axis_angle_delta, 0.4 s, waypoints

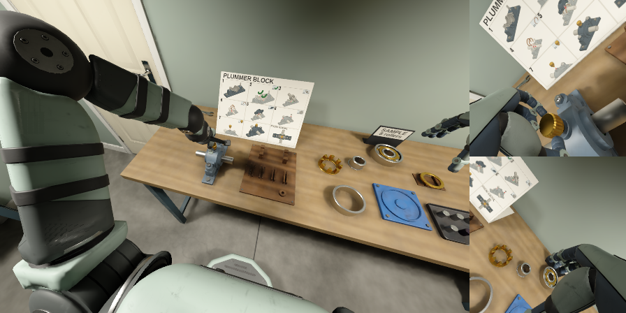R 448 -356 343, 0 0 -100, 100 0 0, 81, tips 13 -10 103, 18 89 104, 3 90 105, -11 90 102. L 516 209 121, -1 -1 -100, -98 -22 2, 21, tips 14 -17 91, 14 -63 91, 6 -37 55, -8 -34 50. Base. Head 14 52. Camera 127 17 597, 60 15 -79, 25 -97 0

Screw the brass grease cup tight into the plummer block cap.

right position: 0.0 0.0 0.0
left position: 0.0 -0.1 0.0; rotation: 0.02 0.00 1.00 52.1; gripper: 1.2; thumb: 0.0 -0.4 0.0; index: 0.0 0.5 0.0; middle: 0.0 0.0 0.7; ring: 0.0 0.0 0.6
base: 0.0 0.0 0.0
